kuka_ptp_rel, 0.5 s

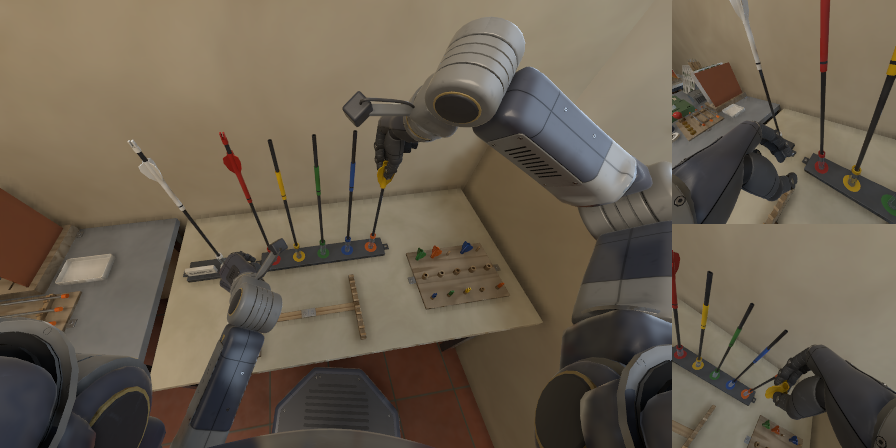R joints 31 88 -60 108 64 -101 56, 469 -78 474, 0 0 -100, 98 19 0, 4, tips 15 36 124, 23 57 125, 6 53 125, -10 43 56, -22 42 51. L joints -1 -20 -19 125 -47 -74 90, 386 213 217, 45 -10 -89, -42 -90 -11, 22, tips 16 -28 125, 24 -66 125, 7 -65 126, -10 -40 66, -21 -39 60. Torso joints 639. Base. Camera 106 2 790, 59 2 -81, 4 -100 0

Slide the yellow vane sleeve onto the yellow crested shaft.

R: PTP_REL {A1 -18.15, A2 15.51, A3 -0.08, A4 -15.55, A5 6.11, A6 -4.30, A7 6.78}
R: GRIP(0.0)
L: PTP_REL {A1 0.02, A2 0.12, A3 -0.04, A4 0.06, A5 0.05, A6 -0.16, A7 -0.12}
L: GRIP(22.8)
